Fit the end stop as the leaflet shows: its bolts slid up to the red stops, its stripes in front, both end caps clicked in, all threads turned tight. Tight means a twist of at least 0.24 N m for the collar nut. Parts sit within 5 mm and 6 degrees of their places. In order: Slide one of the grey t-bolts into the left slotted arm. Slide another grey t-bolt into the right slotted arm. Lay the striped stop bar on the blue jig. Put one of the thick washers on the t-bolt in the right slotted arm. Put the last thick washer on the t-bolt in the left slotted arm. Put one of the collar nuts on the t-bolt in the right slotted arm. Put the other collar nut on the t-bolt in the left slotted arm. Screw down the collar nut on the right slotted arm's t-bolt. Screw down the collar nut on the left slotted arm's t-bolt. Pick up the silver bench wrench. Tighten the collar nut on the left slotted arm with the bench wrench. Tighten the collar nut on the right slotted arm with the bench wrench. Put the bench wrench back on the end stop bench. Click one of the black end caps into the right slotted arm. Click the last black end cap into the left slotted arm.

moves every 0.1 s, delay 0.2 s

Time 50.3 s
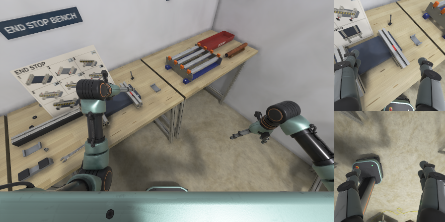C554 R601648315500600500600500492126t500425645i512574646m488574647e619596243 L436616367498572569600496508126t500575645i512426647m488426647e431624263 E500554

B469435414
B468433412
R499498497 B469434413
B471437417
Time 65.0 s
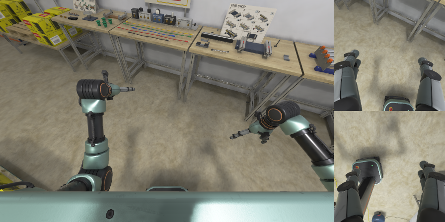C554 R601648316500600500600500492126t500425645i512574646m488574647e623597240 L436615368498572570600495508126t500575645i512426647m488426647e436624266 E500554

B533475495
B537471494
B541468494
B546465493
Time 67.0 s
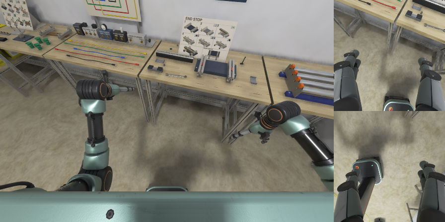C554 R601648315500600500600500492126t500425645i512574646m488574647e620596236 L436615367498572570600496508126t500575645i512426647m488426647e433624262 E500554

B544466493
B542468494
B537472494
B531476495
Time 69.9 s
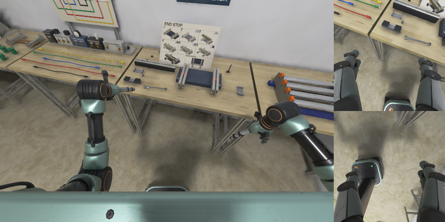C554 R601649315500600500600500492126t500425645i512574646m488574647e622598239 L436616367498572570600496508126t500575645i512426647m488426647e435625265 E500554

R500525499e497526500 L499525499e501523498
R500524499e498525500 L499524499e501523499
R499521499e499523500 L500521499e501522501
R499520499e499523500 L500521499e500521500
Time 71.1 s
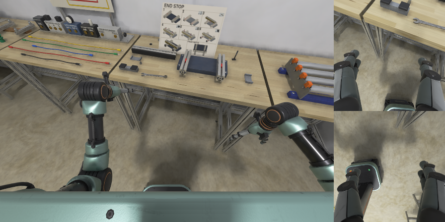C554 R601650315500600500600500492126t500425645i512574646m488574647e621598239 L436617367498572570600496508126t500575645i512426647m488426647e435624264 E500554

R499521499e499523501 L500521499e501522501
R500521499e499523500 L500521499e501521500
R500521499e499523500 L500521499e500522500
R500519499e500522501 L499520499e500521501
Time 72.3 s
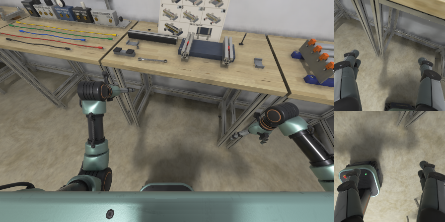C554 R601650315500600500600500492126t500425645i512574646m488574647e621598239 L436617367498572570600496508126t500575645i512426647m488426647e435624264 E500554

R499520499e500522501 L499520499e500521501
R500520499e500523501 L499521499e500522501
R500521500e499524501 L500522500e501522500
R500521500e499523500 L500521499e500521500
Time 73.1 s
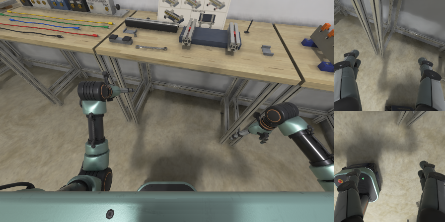C554 R601650316500600500600500492126t500425645i512574646m488574647e621598239 L436617367498572570600496508126t500575645i512426647m488426647e435624264 E500554

R500520499e499522500 L500520499e500521500
R499519499e500522501 L499519499e500521501
R499519500e500522501 L499520499e500522501
R500518500e501521501 L499518499e500521502
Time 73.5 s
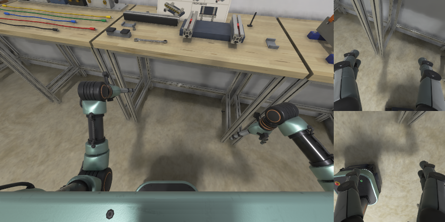C554 R601650315500600500600500492126t500425645i512574646m488574647e621599239 L436617367498572570600496508126t500575645i512426647m488426647e435625264 E500554

R500516499e503518501 L500516499e500521503
R500512499e503514501 L500512500e500516503
R500508499e501511501 L500509499e500511502
R499504500e499507501 L499505499e500506500
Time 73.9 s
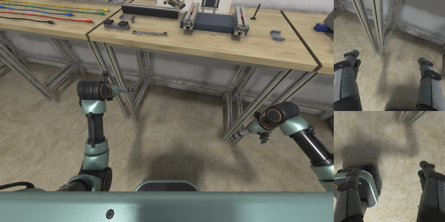C554 R601649315500600500600500492126t500425645i512574646m488574647e622596239 L436615367498572570600496508126t500575645i512426647m488426647e435624265 E500554

hold
R499500499
hold
hold
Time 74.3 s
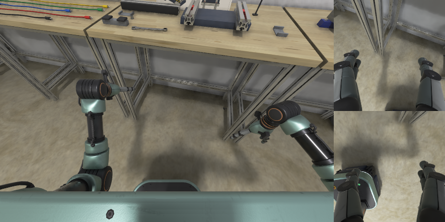C554 R601648316500600500600500492126t500425645i512574646m488574647e622596239 L436615367498572570600496508126t500575645i512426647m488426647e435624265 E500554

hold
R500500499 L500501499
R500504499e499505500 L500504499e501504500
R500508499e499510500 L500509499e500509500
R500513500e500515501 L499514500e500515501
R500516500e500519501 L499517500e500519501
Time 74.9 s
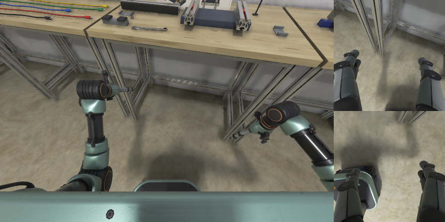C554 R601649315500600500600500492126t500425645i512574646m488574647e622597239 L436616367498572570600496508126t500575645i512426647m488426647e435624265 E500554

R500521500e499523500 L499521500e500522500
R499525499e497526499 L500525499e500523498
R499527499e496528499 L500528499e500523496
R500524499e497525500 L500524499e500522498
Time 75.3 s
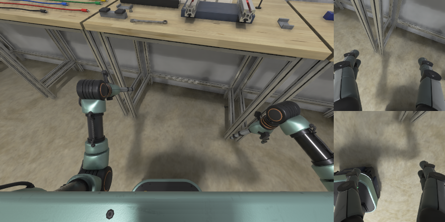C554 R601649316500600500600500492126t500425645i512574646m488574647e622597239 L436616367498572569600496508126t500575645i512426647m488426647e435624265 E500554

R500521500e499523500 L499521500e500522500
R500520500e500522500 L499519500e500521501
R500521499e499523500 L499521499e500522500
R500520499e500522500 L500520499e500522500
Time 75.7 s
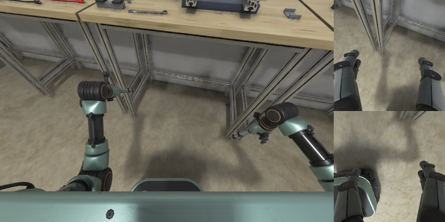C554 R601650316500600500600500492126t500425645i512574646m488574647e621598239 L436617367498572570600496508126t500575645i512426647m488426647e435624264 E500554

R499521499e499523500 L500521499e500522500
R499520500e499522501 L500520500e500521501
R500519500e500521501 L499520500e500521501
R500520500e500522500 L499521500e500522500
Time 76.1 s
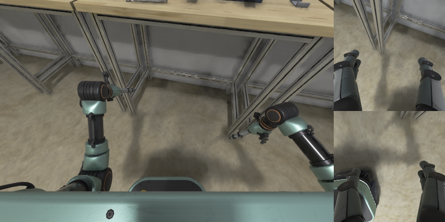C554 R601650316500600500600500492126t500425645i512574646m488574647e621597239 L436617367498572570600496508126t500575645i512426647m488426647e435623264 E500554

R500520499e500522500 L500521499e500522500
R500522499e499523500 L500522499e500522500
R500521499e500523500 L500521499e500522501
R500521500e499523500 L499521500e500522501
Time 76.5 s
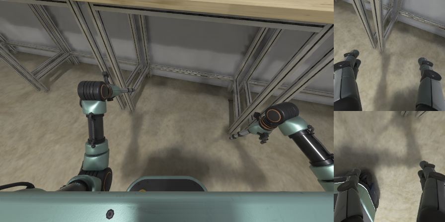C554 R601650315500600500600500492126t500425645i512574646m488574647e621596239 L436617367498572570600496508126t500575645i512426647m488426647e435623264 E500554

R499520500e499523500 L499520500e500521500
R499521500e499523500 L499521500e500521499
R500521499e499523500 L500522499e500522500
R500520499e500522500 L500521499e500522500
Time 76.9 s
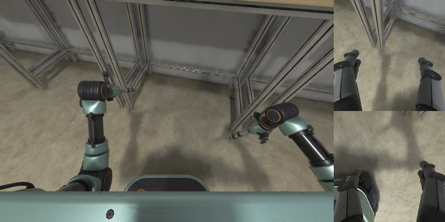C554 R601650316500600500600500492126t500425645i512574646m488574647e621597239 L436617367498572570600496508126t500575645i512426647m488426647e435623264 E500554

R500520499e500522500 L500520499e500521500
R500521500e499523500 L500521500e500522500
R500519500e500522501 L500520500e500521501
R500519500e500521501 L500520500e500521501
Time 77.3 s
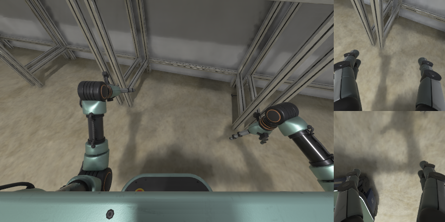C554 R601650315500600500600500492126t500425645i512574646m488574647e621598239 L436617367498572570600496508126t500575645i512426647m488426647e435624264 E500554

R500520500e500522500 L499520499e500521500
R500519499e500521500 L499519499e500521501
R499515499e503518501 L500515499e500520504
R500509500e503513501 L500509500e500515504
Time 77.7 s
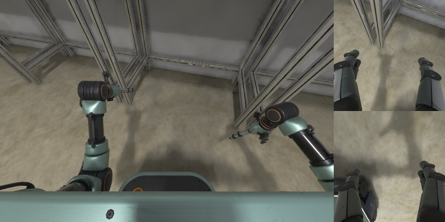C554 R601650315500600500600500492126t500425645i512574646m488574647e621596239 L436617367498572569600496508126t500575645i512426647m488426647e435623264 E500554

R500505500e501508501 L500506500e500509502
hold
hold
hold
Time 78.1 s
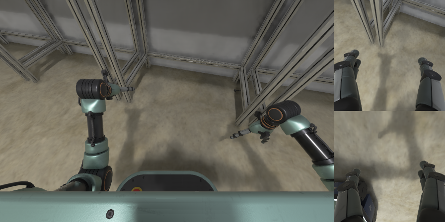C554 R601648316500600500600500492126t500425645i512574646m488574647e622596239 L436615367498572570600496508126t500575645i512426647m488426647e435624266 E500554

E493497
E471488
E438474
E407461
E390454
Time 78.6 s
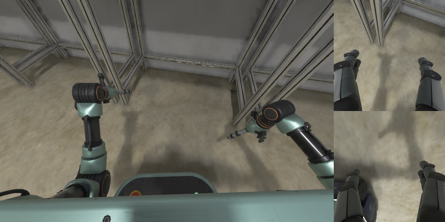C551 R589649328500600500600500505126t500425645i512574646m488574647e620597255 L418616357488572569598496521126t500575645i512426647m488426647e431625256 E492551

E393456
E418466
hold
hold
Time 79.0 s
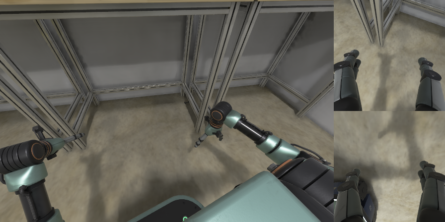C541 R542653354500600500589500545126t500425645i512574646m488574647e600601300 L374620311462572558581496559126t500575645i512426647m488426647e428628224 E468541

hold
hold
hold
hold
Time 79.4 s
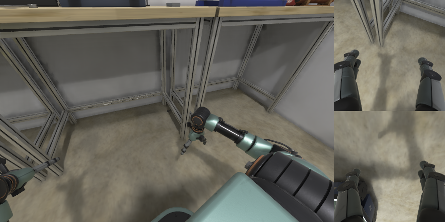C540 R537653355500600500587500549126t500425645i512574646m488574647e597601304 L371620305459572556578496562126t500575645i512426647m488426647e428628221 E466540

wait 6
R503502504502503499500t500507500i500493500m500493500 L505503499501502498500
R506506509504506498500t500512500i500488500m500488500 L512507499502506496500
R513513516508511496500t500512500i500488500m500489500 L525514498504511493500
R519518523512516494500t500510500i500489500m500490500 L537518497506515489500
R525522527514520492500t500507500i500489500m500489500 L546519494508518486500
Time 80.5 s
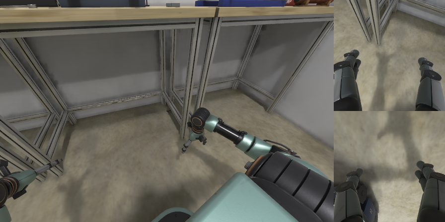C540 R539656359503600506591495541111t500435646i512563647m488563647e597603303 L376623305468572561583490556126t500575645i512426647m488426647e428630216 E466540

R530524528516522491500t500505500i500488500m500489500 L552517491508519484500
R534523526518522491500t500505500i500489500m500490500 L554513487508518482500
R537522524520521490500t500506500i500489500m500489500 L556509483508518480500
R539520520521520488500t500507500i500488500m500489500 L555503480507516480500
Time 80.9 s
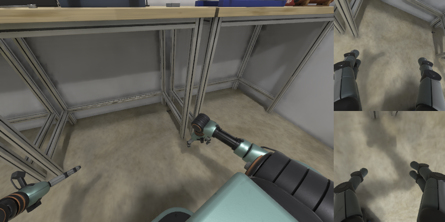C540 R553667372521594526597477506089t500444646i512549647m488550647e594608298 L400631301504568574588463529126t500575645i512426647m488426647e429632199 E466540

R541519517521519487500t500508500i500488500m500489500 L556499477507515479500
R540517512522516487500t500509500i500488500m500489500 L553494475506514478500
R540515509523515486500t500509500i500488500m500488500 L552490473506514477500
R537512504522512485500t500509500i500488500m500488500 L550485471505513476500
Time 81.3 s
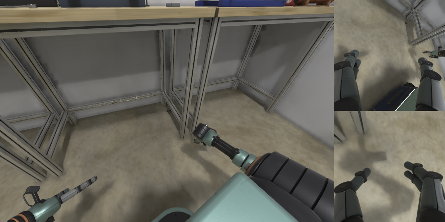C540 R570675379545578543589463473066t500453646i512535647m488538647e590614292 L423630292537555575577437507126t500575645i512426647m488426647e430630183 E466540

R531509501520508486500t500508500i500489500m500487500 L548482470504512475500
R521506499515504489500t500511500i500494500m500494500 L542479471503510476500
R512503499510502493500t500512500i500496500m500494500 L535479473503508478500
R505501499506501497500t500512500 L524482479502506483500
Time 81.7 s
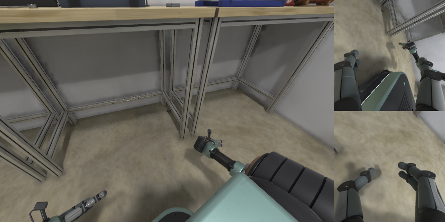C540 R581678380561559553579458455046t500462646i512525647m488526647e586620284 L441623281561537570556417495126t500575645i512426647m488426647e430625168 E466540

Rt500502499i500497499m500496499 L515488487501504488500
Rt500506498i500494498m500494498 L507494494
Rt500503499i500499499m500499499
Rt500509498i500496499m500496499
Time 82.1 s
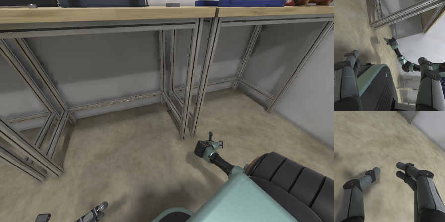C540 R583678380563554555578458453031t500472645i512520646m488521646e585621283 L448618275570524567540409491126t500575645i512426647m488426647e430622162 E466540

Rt500512497i500494498m500494498 L500499500
Rt500501501i500503501m500503501
hold
hold
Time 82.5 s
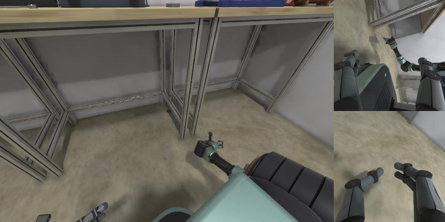C540 R583678380563554555578458453019t500481643i512517645m488517645e585621283 L448618275570524567540409491126t500575645i512426647m488426647e430622162 E466540

L500499501
Rm500501500
hold
hold
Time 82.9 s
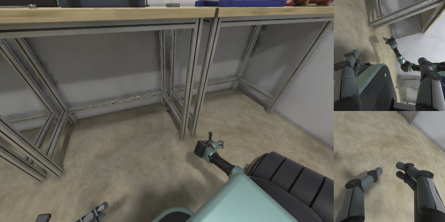C540 R583678380563555555578458453030t500476646i512523646m488523647e585621283 L448618275570524567540409491126t500575645i512426647m488426647e430623163 E466540

R500501501 L500502499
R500507501e499509501 L500509499e500509500
R500516500e499518500 L500517500e500518501
R500523499e499524500 L500523500e501524501
R500526500e497525499 L500526500e503524501
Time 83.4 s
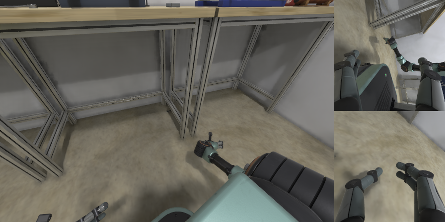C540 R583679380563555555578458452030t500476646i512523646m488523647e584622283 L448619275570524567540409491126t500575645i512426647m488426647e431624163 E466540

R500525500e497524500 L500526499e503523501
R500520500e499522500 L500521500e500522500
R499512500e503518501 L500513500e495519500
hold
